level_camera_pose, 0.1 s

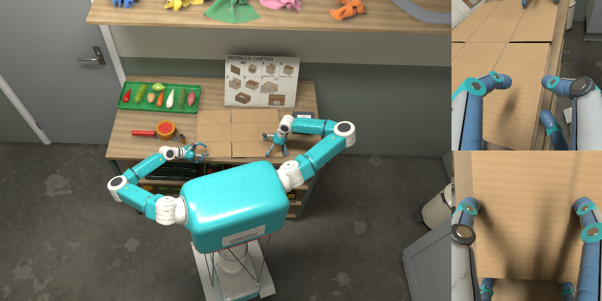R 270 1620 1061, -18 98 -1, 64 12 76, 126, tips 0 -73 123, 73 0 123, 0 74 122, -73 0 123. L -118 1595 1009, 83 47 31, 53 -48 -69, 104, tips 0 31 123, 32 0 123, 0 -86 113, -32 0 123. Base. Camera 1642, 0 84 54, 100 0 0
R568905515482598499564512576126t500500500i500500500m500500500r500500500 L471899502583547531553452431104t500500500i500500500m500500500r500500500 B500500500

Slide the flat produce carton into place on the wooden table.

R567905516482598500564512576119t500501500i500500501m500493502 L470899502583547529553450431105m500499499
